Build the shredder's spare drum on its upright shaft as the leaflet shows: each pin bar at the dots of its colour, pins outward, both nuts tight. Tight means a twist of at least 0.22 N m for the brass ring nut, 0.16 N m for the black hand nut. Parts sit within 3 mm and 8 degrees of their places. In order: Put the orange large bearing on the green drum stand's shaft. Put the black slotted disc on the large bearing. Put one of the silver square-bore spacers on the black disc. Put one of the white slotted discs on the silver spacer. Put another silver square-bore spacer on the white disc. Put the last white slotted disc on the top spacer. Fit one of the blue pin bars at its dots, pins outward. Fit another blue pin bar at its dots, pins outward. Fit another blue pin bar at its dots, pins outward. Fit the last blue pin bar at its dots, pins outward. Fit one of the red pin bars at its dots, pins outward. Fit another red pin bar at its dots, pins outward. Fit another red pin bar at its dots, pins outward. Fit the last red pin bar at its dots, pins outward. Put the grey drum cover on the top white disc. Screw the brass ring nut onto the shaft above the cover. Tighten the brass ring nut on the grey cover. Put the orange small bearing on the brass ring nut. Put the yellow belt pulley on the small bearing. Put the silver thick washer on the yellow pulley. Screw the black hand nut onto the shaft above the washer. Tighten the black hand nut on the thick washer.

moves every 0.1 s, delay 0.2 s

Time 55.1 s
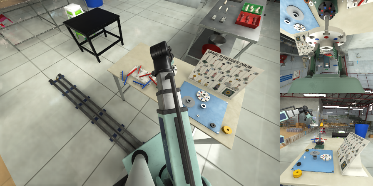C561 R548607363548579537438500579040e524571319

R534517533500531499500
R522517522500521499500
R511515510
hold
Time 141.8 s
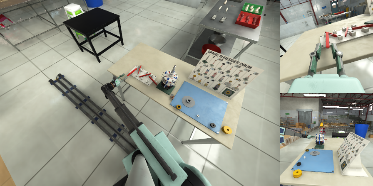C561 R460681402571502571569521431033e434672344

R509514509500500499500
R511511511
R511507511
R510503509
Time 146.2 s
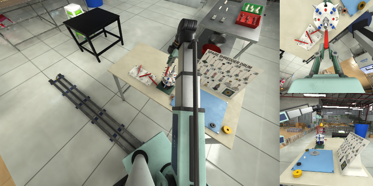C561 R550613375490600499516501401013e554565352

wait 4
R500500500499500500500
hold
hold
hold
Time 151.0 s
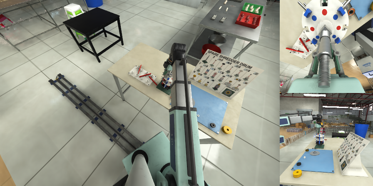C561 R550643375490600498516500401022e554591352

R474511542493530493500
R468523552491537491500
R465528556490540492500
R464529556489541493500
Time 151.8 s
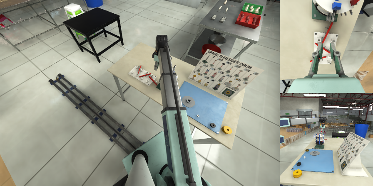C561 R533650403499599484449486415022e535597387

R463529557487543501500
R463529557487543503500
R463529557488543504500
R464528555489542505500
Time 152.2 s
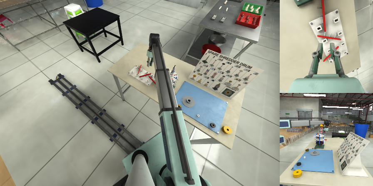C561 R520660422489595471415477454022e528607413

R466526551490540506500
R473520541492532506500
R482514529495523505500
R490507515498513503500
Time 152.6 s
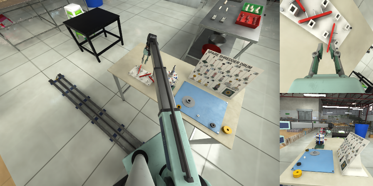C561 R508670441469590468405469504022e527619434

R496503506
hold
hold
hold
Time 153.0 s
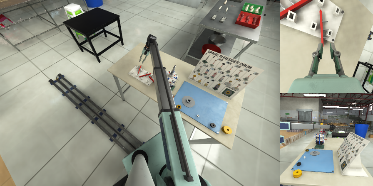C561 R503674449459587472409466525022e527624440

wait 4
R500504500
R500509500
R500519500
R500525501500499500500
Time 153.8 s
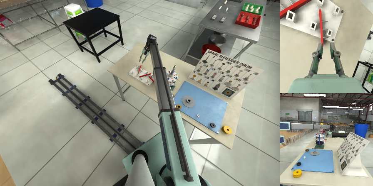C561 R503674449459587472409465525022e527624440

R500527501
R500523501
R500517500
R500511500
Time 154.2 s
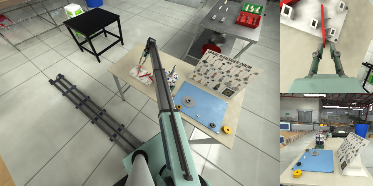C561 R503681449459587472409465524022e527630440

R500506500
hold
hold
R500500500500500500478
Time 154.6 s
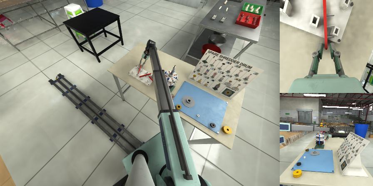C561 R503686449459587471409465524022e527635440

hold
hold
hold
hold
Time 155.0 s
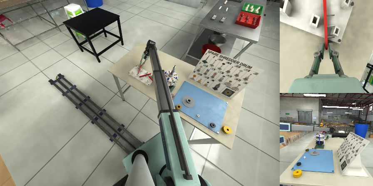C561 R503686449459587472409465524008e527635440

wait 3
R500493500
R501486499
R503474497502502499500
R507465492506504498500
R516458482513510494500
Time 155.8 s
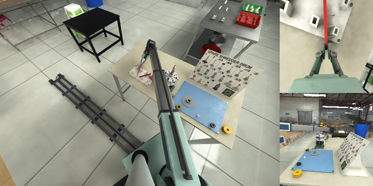C561 R503685449459587472409465524007e527633440

R526454472520517490500
R534453463525522485500
R538452459527525482500
R540453457527527479500
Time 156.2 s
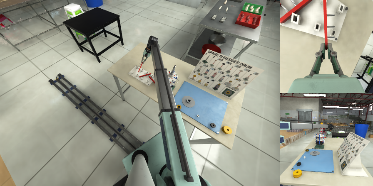C561 R507671444463592487410468529007e530619426

R541452457526528477500
R542452456524529475500
R542452456521530473500
R543451456519531471500
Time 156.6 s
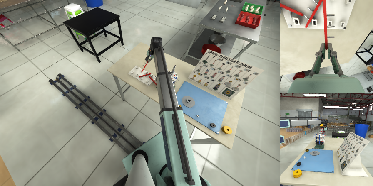C561 R521655430487596525415476548007e530602390

R542450456517531469500
R543450455515532468500
R542449454513533467500
R542449453511534467500
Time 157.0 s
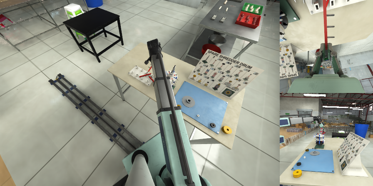C561 R536638414530585544431488571007e522594365

R541451454509534467500
R536457458507532469500
R530467465505527474500
R519484477502518482500
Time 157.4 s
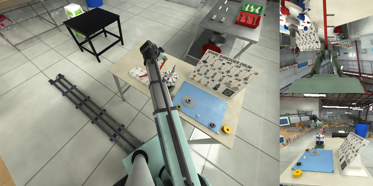C561 R550621398573559534460497592007e513592355

R509498489
R502504497500504496500
R500503500
hold
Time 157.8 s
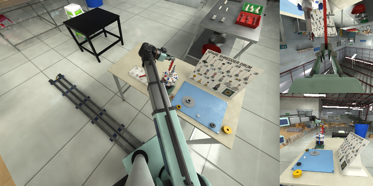C561 R558614389591538516483500599007e511595355

hold
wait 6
R500501500
R500502500500500501500
R499503500
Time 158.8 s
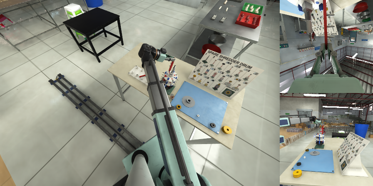C561 R558614389592537515484500599007e511596356

R499504500
R500505500
R500506500
R500506500
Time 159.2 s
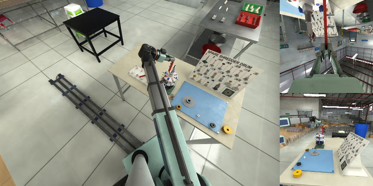C561 R558616389591538515484500599007e511597356

R500505500
hold
hold
R500500500
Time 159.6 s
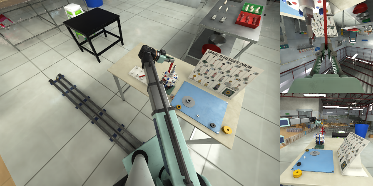C561 R558617389591538515484500599007e511599356

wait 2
R500503500
R500507500
R500514500
R500520500
R500525500
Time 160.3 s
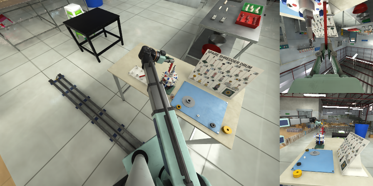C561 R558619389591538515484500599007e511600356

R500526500
R500524500
R500521500
R500522500
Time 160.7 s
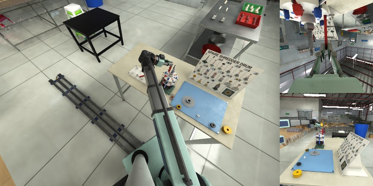C561 R558627389591538515484500599007e511606356

R500524500
R500527500
R500527500
R500522500
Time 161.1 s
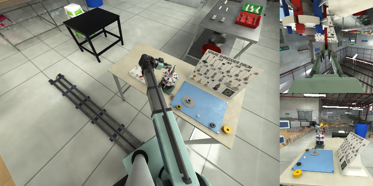C561 R558635389591538515484500599007e511613356

R500517500
hold
R500504500500500500510
R500501500500500500509
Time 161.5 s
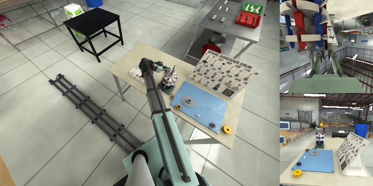C561 R558643389591538515484500599007e511620356

hold
hold
hold
hold
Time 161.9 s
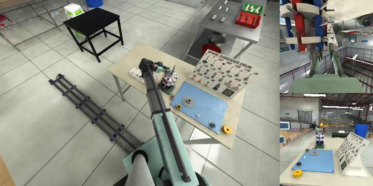C561 R558643389591538515484500599017e511621356

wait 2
R500494500
R499488500500500501500
R497483503499499505500
R493485507498498511497
R485502516496497522500
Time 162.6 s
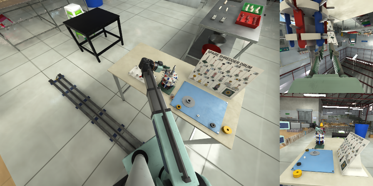C561 R558641389591539515484500599017e511619356

R478521523494496532500
R472535529492495540500
R469540531492494543500
R466541531491494545500
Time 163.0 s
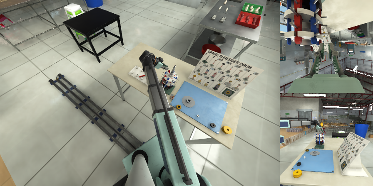C561 R553643394576563515480500598014e513609360

R466542531490494545500
R466541532489494545500
R467540531488494545500
R468538530488494544500
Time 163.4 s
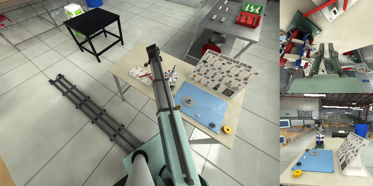C561 R542657405534594510474499596014e523605373

R470535528489495541500
R476527522491496532500
R484519515493497523500
R492511508496498513500
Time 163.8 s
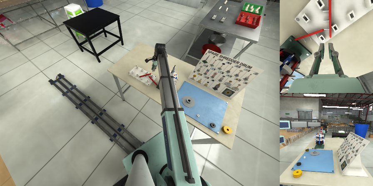C561 R531670415485599497468498595014e538612390

hold
hold
hold
hold
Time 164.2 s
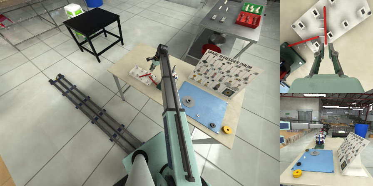C561 R528674418470595492466497594014e544619398

R500500500
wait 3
R499505499500501500500
R498511499
R498518499
R498521500
R499521500
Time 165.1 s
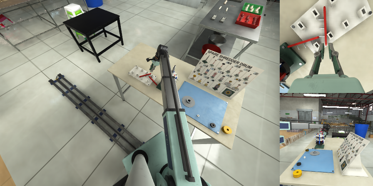C561 R527675418470595492467497594014e544621397

R499518500
R500514500
R500512500
R500510500
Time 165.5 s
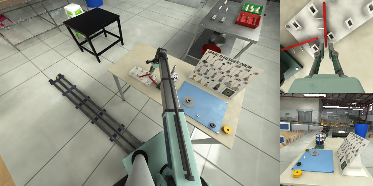C561 R527682418470595492467497594014e544627397

R500508500
hold
hold
hold
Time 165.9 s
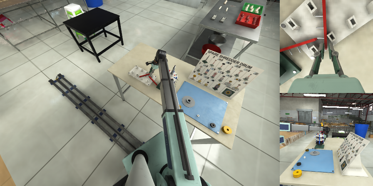C561 R527686418470595492467497594014e544630397

R500500500500500500487
hold
hold
hold
hold
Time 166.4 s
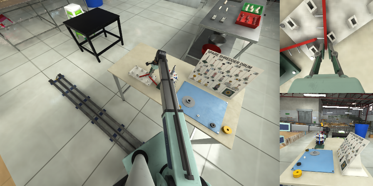C561 R527686418470595492467497594008e544630397

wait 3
R500494500
R500486500
R501472497501501498500
R503461493502501494500
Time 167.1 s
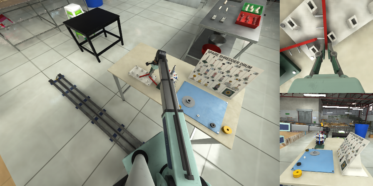C561 R527686418470595492467497594007e544630397

R507450484504502486500
R511442475507503479500
R515438467509504473500
R517436463510505469500
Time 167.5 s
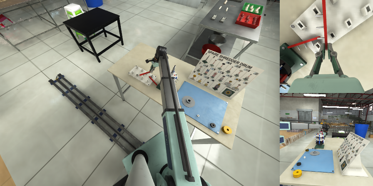C561 R528674416476597494468497595007e541618394

R518435462510505468500
R518434462510505467500
R518434462510505467500
R517434462509505466500
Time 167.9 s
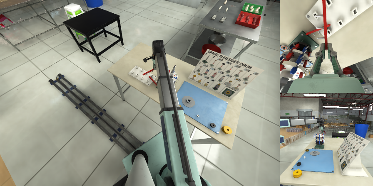C561 R533652404510599506472497596007e529598376

R517434462508505466500
R518434461508505466500
R520437461507505466500
R523445460507505466500
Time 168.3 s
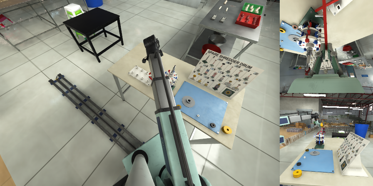C561 R539629391547587515476496597007e516585358

R531463460506505466500
R540484460505505466500
R543504463504504469500
R540515469503503474500
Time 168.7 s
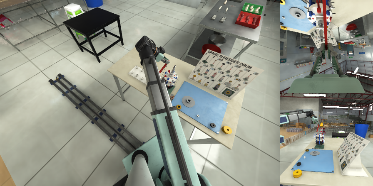C561 R547610377578560518480496598007e509582343

R527518479502502483500
R514515490
R505510497
hold
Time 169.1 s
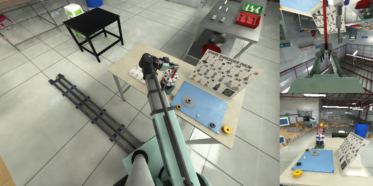C561 R561613366593532517483498599007e513598332

hold
hold
hold
hold
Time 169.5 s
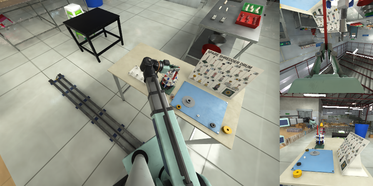C561 R562615365594530516484498599007e514601331

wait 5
R499501500
R499503500
R499505500
R500506500
R500506500
R500505500
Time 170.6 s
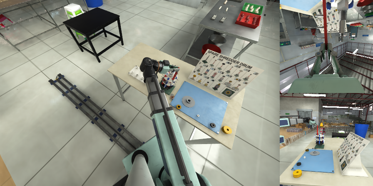C561 R562616365594530516484498599007e513602331

R500504500
R500502500500499500500
hold
hold
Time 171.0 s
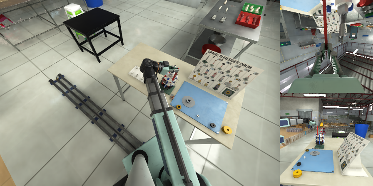C561 R562618365594530516484498599007e513603331

hold
R500504500
R500508500
R501516500
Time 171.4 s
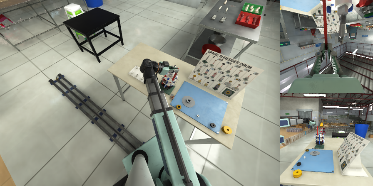C561 R562618365594530517483499598007e514604331

R501522500
R501525500
R500526500
R500523500
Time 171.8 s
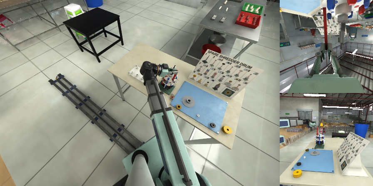C561 R562624365594530517483499598007e514607331

R500520500
R500517500
R500515500
R501515501
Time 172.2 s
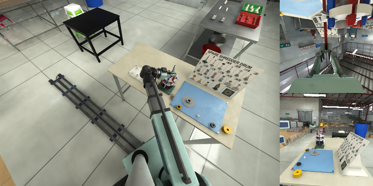C561 R562632365594530517483498598007e514614331

R500514501
R500514501
R500514500
R500514500
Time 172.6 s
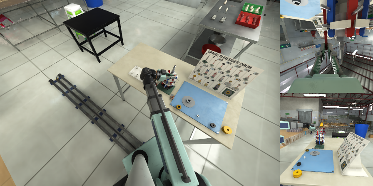C561 R562637365594530517483499598007e514619331

R500513500
R500510500
R500506500
R500504500
